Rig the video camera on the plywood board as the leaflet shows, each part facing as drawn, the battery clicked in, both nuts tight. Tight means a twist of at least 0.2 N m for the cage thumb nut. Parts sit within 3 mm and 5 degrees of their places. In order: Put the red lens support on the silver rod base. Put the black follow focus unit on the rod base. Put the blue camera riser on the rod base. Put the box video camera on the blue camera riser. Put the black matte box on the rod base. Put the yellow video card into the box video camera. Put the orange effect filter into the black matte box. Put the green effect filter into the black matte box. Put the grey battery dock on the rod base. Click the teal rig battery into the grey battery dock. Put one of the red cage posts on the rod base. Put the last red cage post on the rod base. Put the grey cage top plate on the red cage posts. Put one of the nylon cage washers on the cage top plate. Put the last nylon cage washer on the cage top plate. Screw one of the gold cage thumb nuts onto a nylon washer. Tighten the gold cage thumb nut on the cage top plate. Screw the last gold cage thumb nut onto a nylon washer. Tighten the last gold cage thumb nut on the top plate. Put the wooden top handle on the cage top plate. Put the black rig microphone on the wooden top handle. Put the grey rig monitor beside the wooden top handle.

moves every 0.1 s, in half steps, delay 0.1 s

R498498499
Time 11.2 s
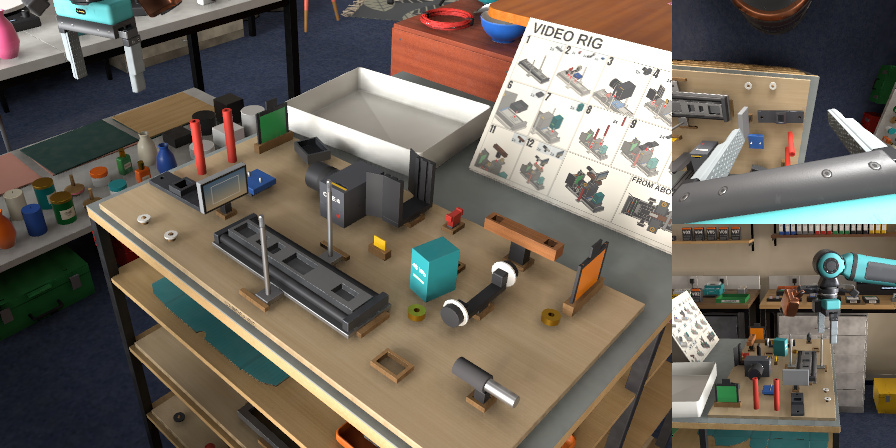C535 R412602497500600500412500547110

B501496500
B504486500
B507471500
B511457500
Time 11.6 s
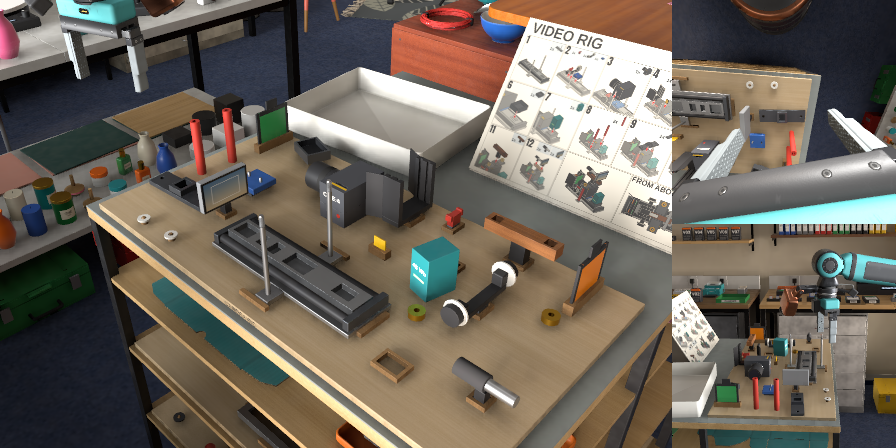C535 R415602496500600500412500547110

B514446500
B516439500
B516437499
B516438499
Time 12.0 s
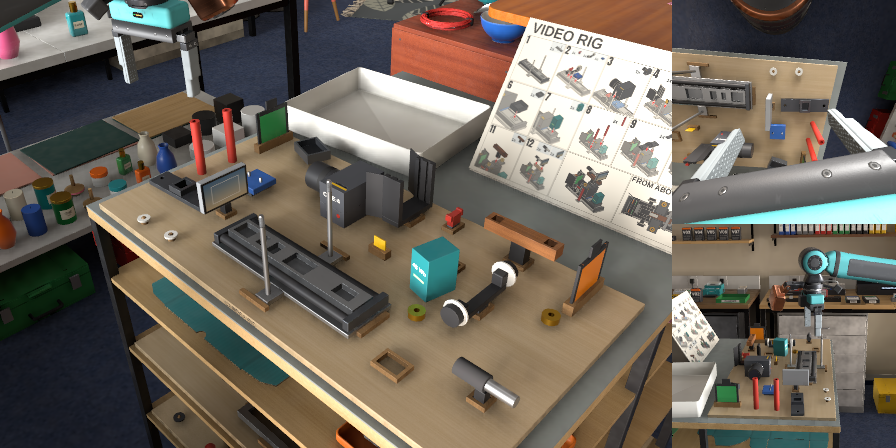C535 R437602491500600500412500547110

B514444499
B512453500
B509465500
B505480500
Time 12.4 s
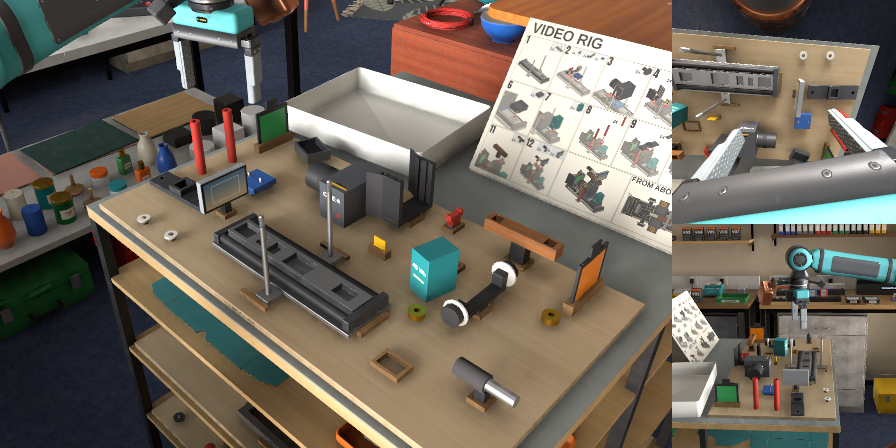C535 R459602485500600500412500547110

hold
hold
hold
hold
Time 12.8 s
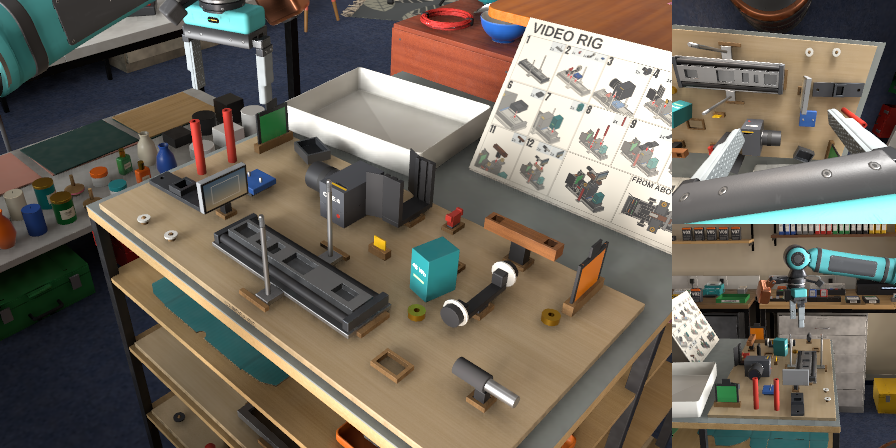C535 R461602485500600500412500547110

hold
R499498497
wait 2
R530498503515500492479
R567498506532500483460
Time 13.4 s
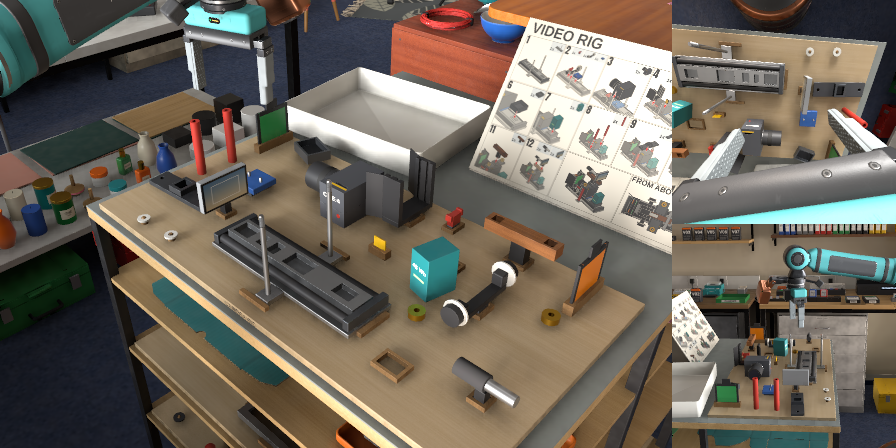C535 R462602485500600500412500547110

R606496509553500474465
R629494510564500466466
R641492512570498463500
R646490512573500462479
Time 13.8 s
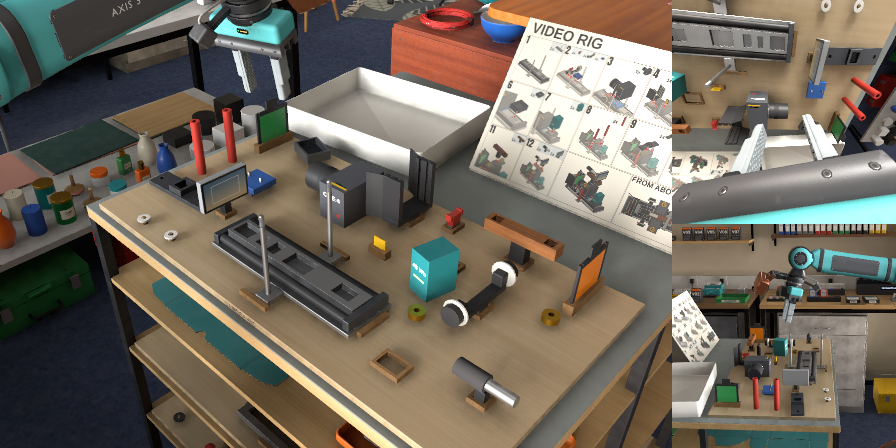C535 R478602486513596526412499547048

R639488511569500464500
R630488508564500466500
R606488505552500471500
R581490501540502476500
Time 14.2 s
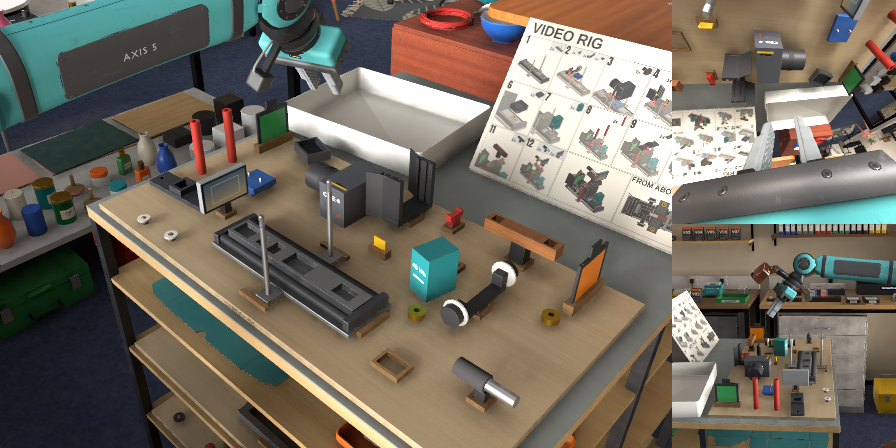C535 R499601489528576558411499545027

R550492500526502485500
hold
hold
hold
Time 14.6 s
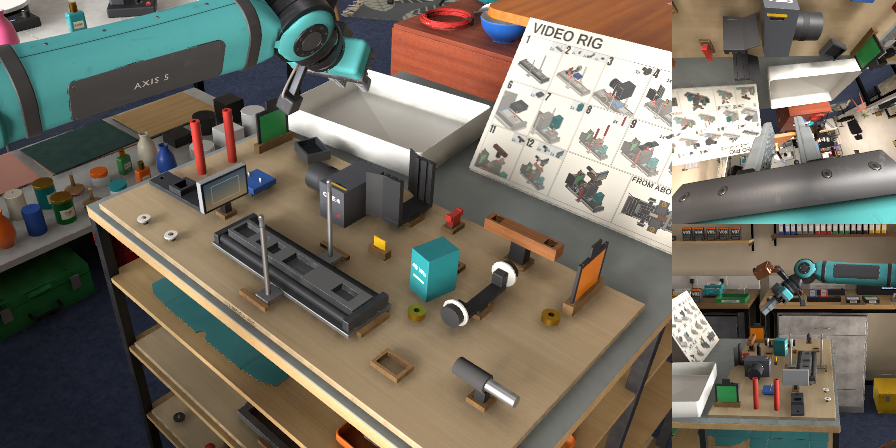C535 R508600489535565568411500546027

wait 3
R497496496
hold
hold
R514518496488504505500
R533544493477510513500
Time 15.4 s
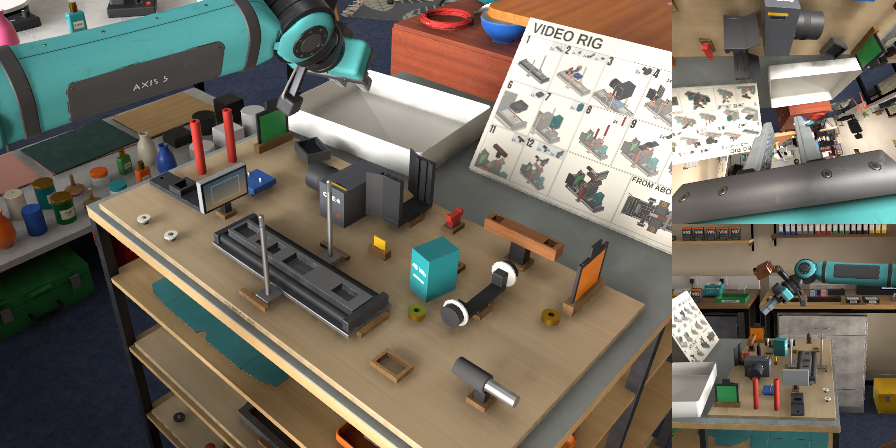C535 R508600488535564568411500546027

R558576490461516522500
R576598486453520529500
R586612483445522534500
R594620482444524536500
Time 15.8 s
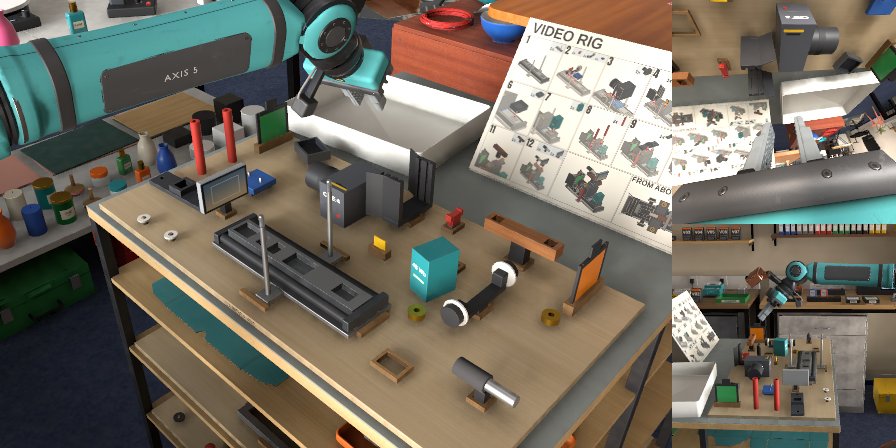C535 R515609487532578554414499552027

R595624483446524537500
R595622483448522538500
R593618484453520536500
R585608485460518533500
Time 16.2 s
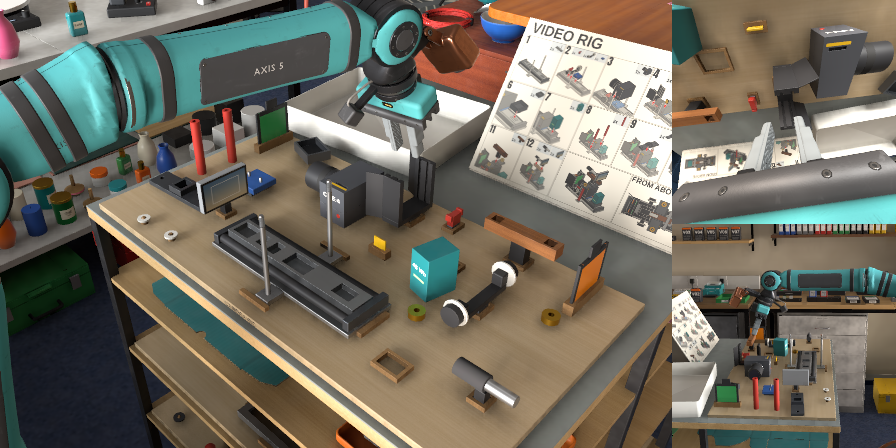C535 R530629485519595526422499562027

R575594488468514526500
R564578491475512521500
R548562494484508514500
R537548495488506510500
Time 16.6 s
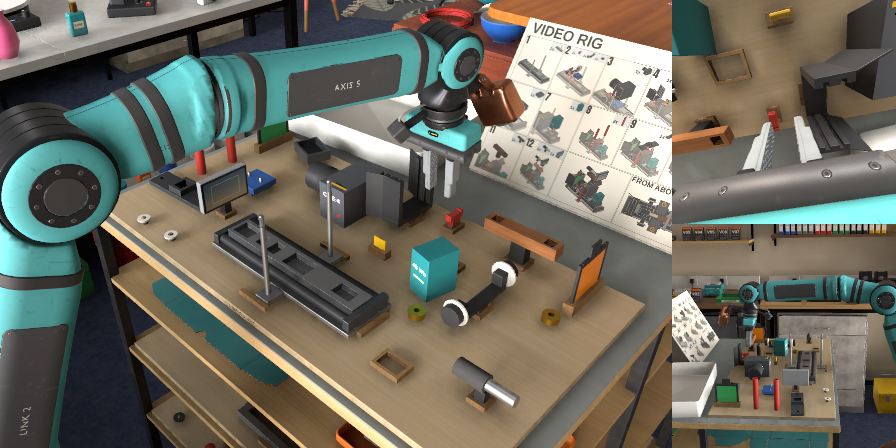C535 R545647482503600504428499570027

R522528496
hold
hold
hold
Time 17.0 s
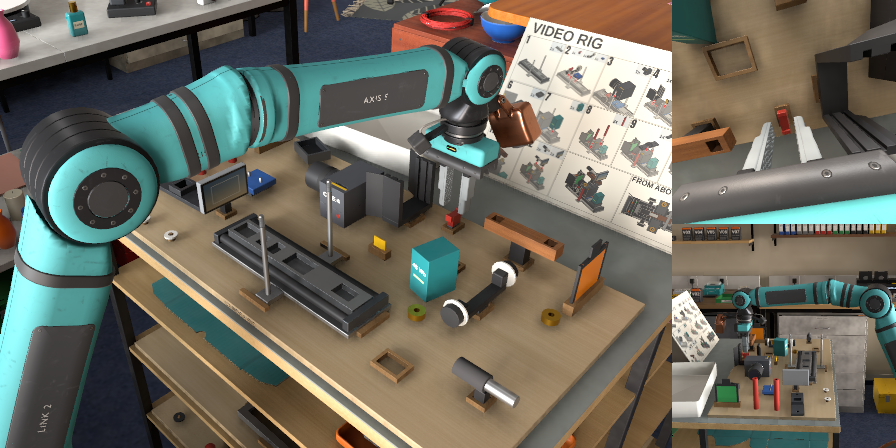C535 R549652482500600500430500571027

R497512501
R499528502
R499536502
R497532501
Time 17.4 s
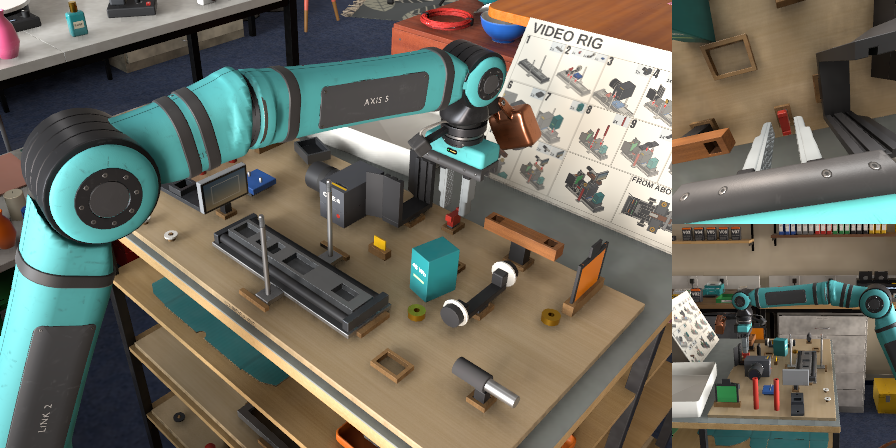C535 R549654482500600500430500571027

R496520498
hold
hold
R498498499500500500473
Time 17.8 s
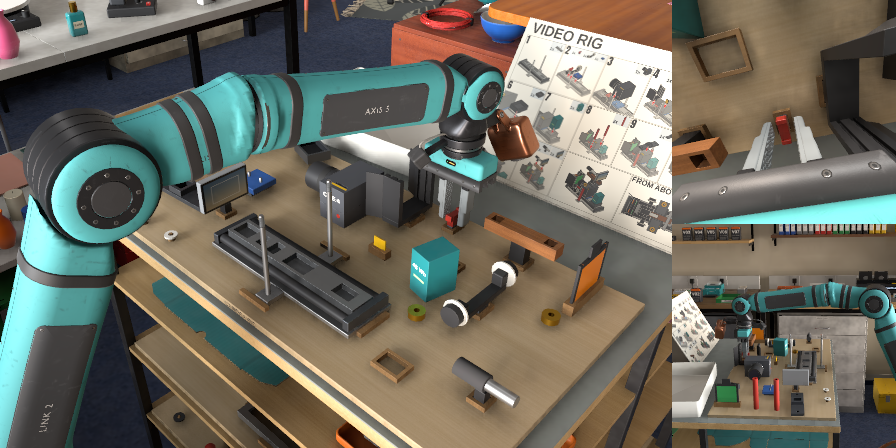C535 R549658482500600500430500571027

hold
hold
hold
hold
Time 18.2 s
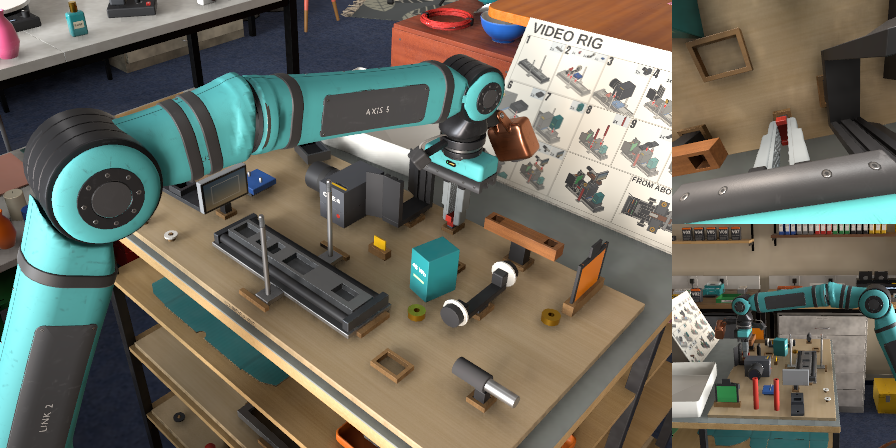C535 R549659482500600500430500571011

hold
R497476501
R496454500
R486420497
R472394492
R442382485
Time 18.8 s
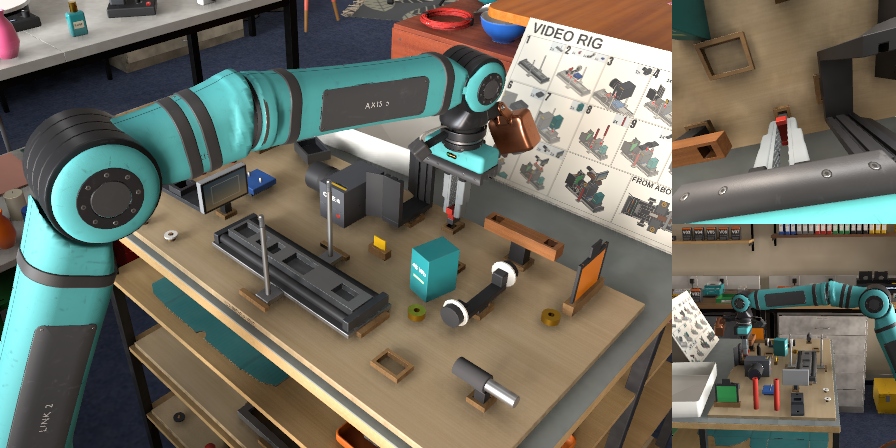C535 R549653482500600500430500571011

R416380480
R385396473
R367414469
R354438467
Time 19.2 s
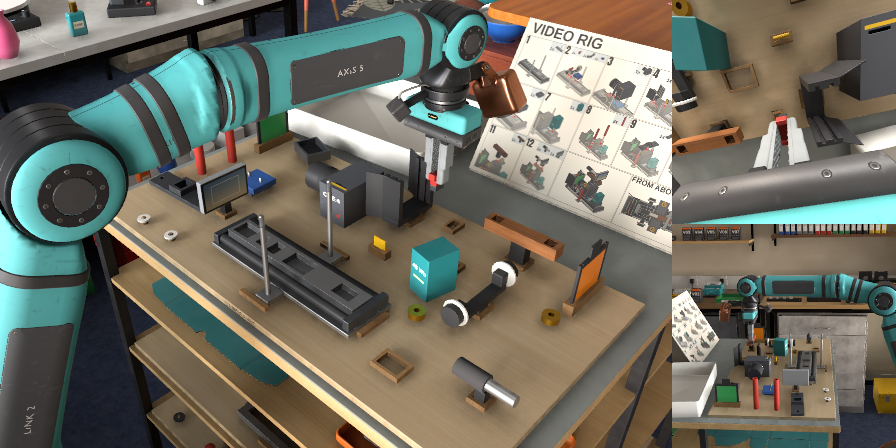C535 R538635480500600500430500571011

R347454463
R343472463
R341486462
R341504462
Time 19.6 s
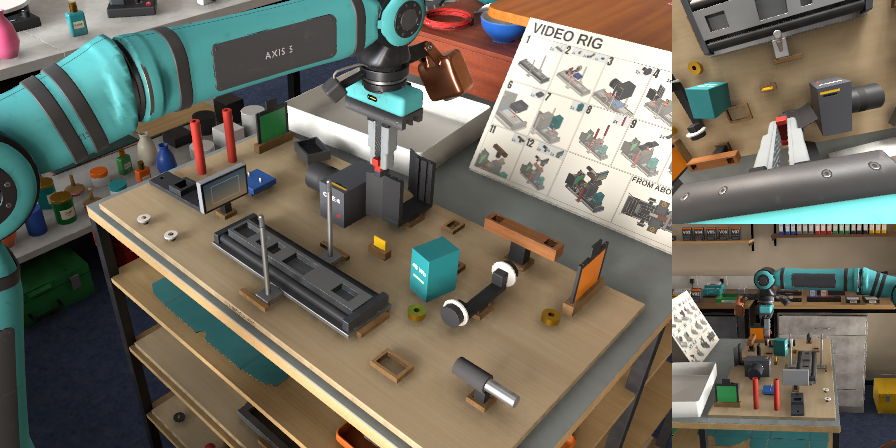C535 R515627475500600500430500571011

R343518463
R351536465
R361550467
R384562472
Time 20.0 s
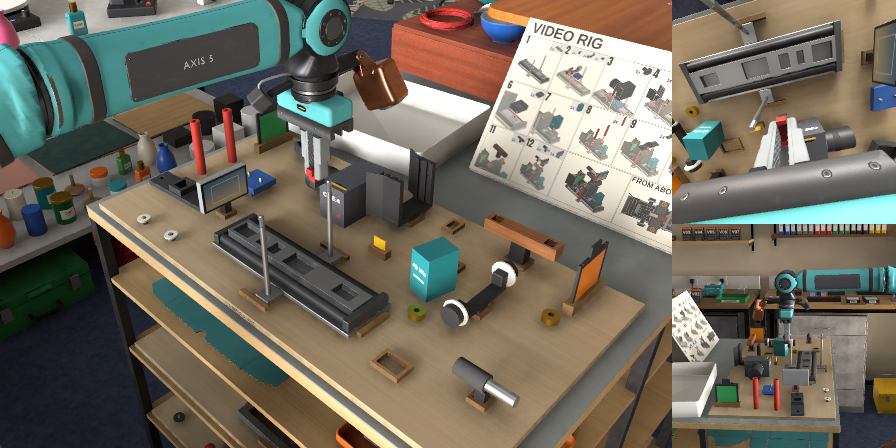C535 R487630469500600500430500571011

R406570477
R436574484
R460572490
R479560493
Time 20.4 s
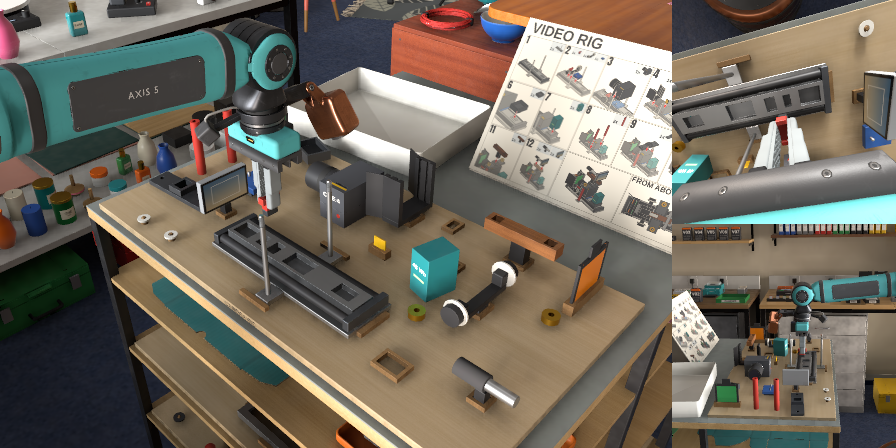C535 R473640465500600500430500571011

R490546497
hold
R498510499
R498502499
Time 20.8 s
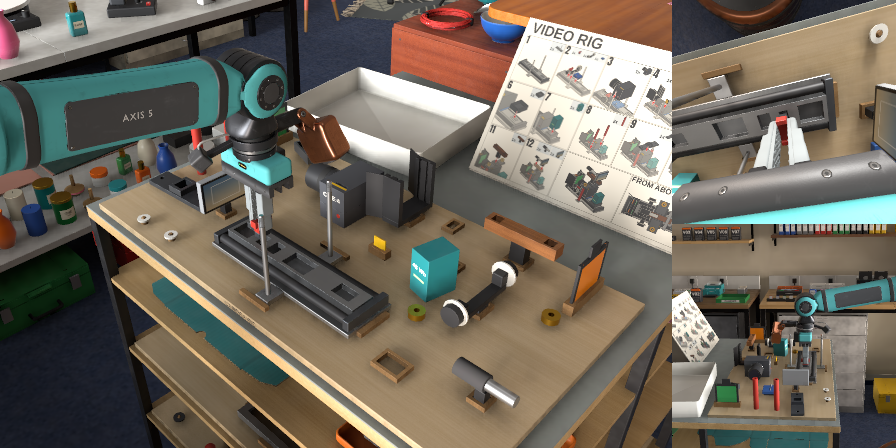C535 R471649465500600500430500571011

hold
hold
hold
R498502499
R500506500
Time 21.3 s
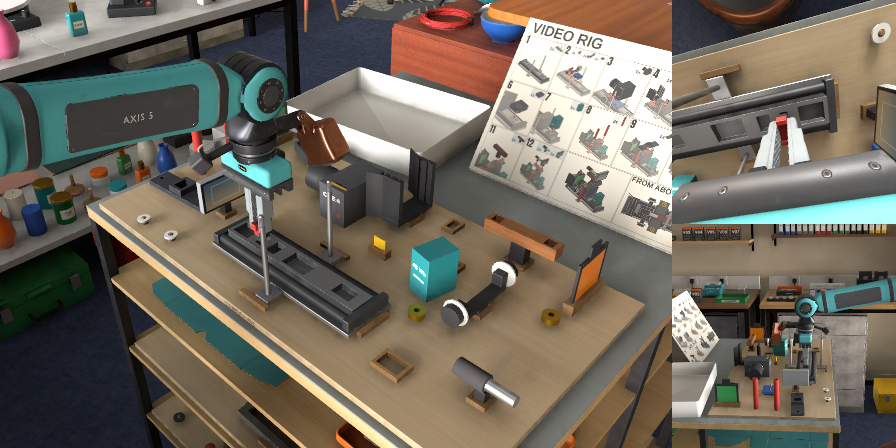C535 R471650465500600500430500571011

R500510500
R500510500
R498514499
R498518499
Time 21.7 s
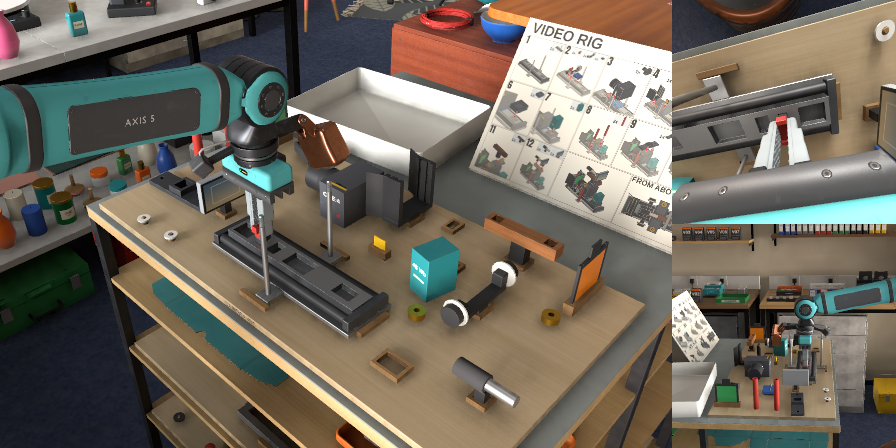C535 R471651465500600500430500571011

hold
R498508499
hold
hold
R498500499499500502510
